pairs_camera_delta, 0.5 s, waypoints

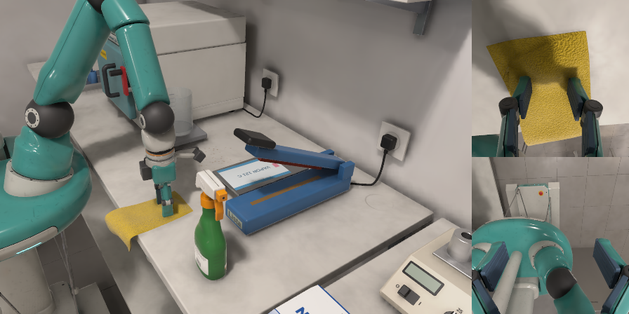R -600 -27 475, -2 86 51, -83 27 -49, 96. L -174 117 938, -3 86 51, 40 48 -78, 44. Camera 596, 2 -86 -51

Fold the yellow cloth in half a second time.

R: position x=+1 y=+0 z=+0 rotation rx=+0.0 ry=+0.0 rz=+0.1 | L: position x=+39 y=-11 z=+24 rotation rx=+0.1 ry=+0.2 rz=-0.2 grip=-1
